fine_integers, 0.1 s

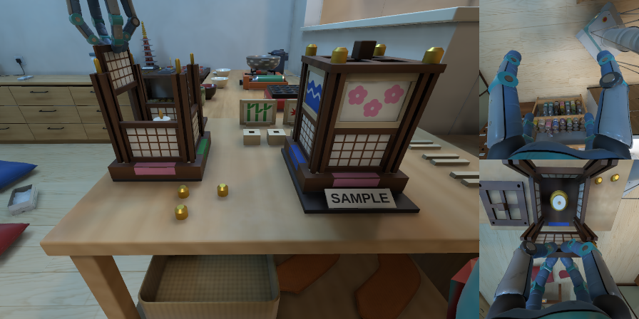R 581 -161 216, -1 0 -100, -10 100 0, 11, tips 0 -13 121, 12 0 122, 0 12 122, -11 0 122. L 338 393 332, 0 0 -100, 0 -100 0, 126, tips 0 73 123, 73 0 123, 0 -73 123, -73 0 123. Base. Head -41 30. Camera 146 -59 229, 66 -57 -50, -65 -76 0
58055,-16054,21574,1524,-31306,-66,1120,0,-1281,12149,1242,0,12220,0,1179,12181,-1142,0,12224,33797,39340,33214,-31369,20,25,12610,0,7272,12312,7280,0,12308,0,-7278,12309,-7279,0,12309,0,0,0,-7109,5221

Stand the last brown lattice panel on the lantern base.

58068,-15985,17521,1533,-31309,-71,12,100,319,11149,-1356,-200,10418,300,-1122,10582,1358,-200,10424,33802,39336,33214,-31368,19,27,12610,0,7273,12312,7281,0,12307,0,-7278,12309,-7279,0,12308,-30,0,-2,-7103,5220
